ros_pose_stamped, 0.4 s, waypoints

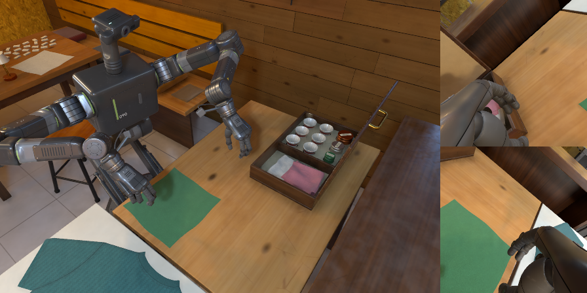R 503 -213 138, -2 6 -100, 97 23 0, 44, tips 15 17 124, 24 76 126, 6 76 125, -10 40 66, -22 39 59. L 584 139 161, 0 -2 -100, -100 -2 0, 43, tips 15 -18 124, 24 -76 126, 6 -76 125, -10 -40 66, -22 -39 60. Base. Camera 1130 -452 899, -54 51 -67, 70 72 -2
right_pose: {position: {x: 0.5035, y: -0.2134, z: 0.1379}, orientation: {x: -0.620, y: -0.784, z: -0.018, w: 0.025}}
right_gripper: {position: 0.0437}
right_thumb: {thumb_x: 0.0147, thumb_y: 0.0174, thumb_z: 0.1241}
right_index: {index_x: 0.0240, index_y: 0.0761, index_z: 0.1255}
right_middle: {middle_x: 0.0061, middle_y: 0.0761, middle_z: 0.1252}
right_ring: {ring_x: -0.0099, ring_y: 0.0402, ring_z: 0.0660}
right_little: {little_x: -0.0216, little_y: 0.0395, little_z: 0.0594}
left_pose: {position: {x: 0.5837, y: 0.1388, z: 0.1605}, orientation: {x: 0.715, y: -0.699, z: 0.010, w: 0.007}}
left_gripper: {position: 0.0431}
left_thumb: {thumb_x: 0.0148, thumb_y: -0.0180, thumb_z: 0.1243}
left_index: {index_x: 0.0236, index_y: -0.0760, index_z: 0.1256}
left_middle: {middle_x: 0.0062, middle_y: -0.0762, middle_z: 0.1253}
left_ring: {ring_x: -0.0098, ring_y: -0.0399, ring_z: 0.0663}
left_little: {little_x: -0.0217, little_y: -0.0390, little_z: 0.0600}
base: {forward: 0.0000, left: 0.0000, turn_left: 0.000}

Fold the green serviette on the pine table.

right_pose: {position: {x: 0.5029, y: -0.2105, z: 0.1144}, orientation: {x: -0.625, y: -0.780, z: -0.019, w: 0.025}}
right_gripper: {position: 0.0435}
right_thumb: {thumb_x: 0.0145, thumb_y: 0.0170, thumb_z: 0.1244}
right_index: {index_x: 0.0233, index_y: 0.0766, index_z: 0.1256}
right_middle: {middle_x: 0.0060, middle_y: 0.0760, middle_z: 0.1252}
right_ring: {ring_x: -0.0100, ring_y: 0.0406, ring_z: 0.0660}
right_little: {little_x: -0.0213, little_y: 0.0395, little_z: 0.0588}
left_pose: {position: {x: 0.4964, y: 0.0018, z: 0.1169}, orientation: {x: 0.682, y: -0.730, z: 0.020, w: 0.021}}
left_gripper: {position: 0.0433}
left_thumb: {thumb_x: 0.0149, thumb_y: -0.0177, thumb_z: 0.1243}
left_middle: {middle_x: 0.0062, middle_y: -0.0759, middle_z: 0.1252}
left_ring: {ring_x: -0.0098, ring_y: -0.0399, ring_z: 0.0664}
left_little: {little_x: -0.0216, little_y: -0.0390, little_z: 0.0601}
base: {forward: 0.0000, left: 0.0002, turn_left: 0.000}
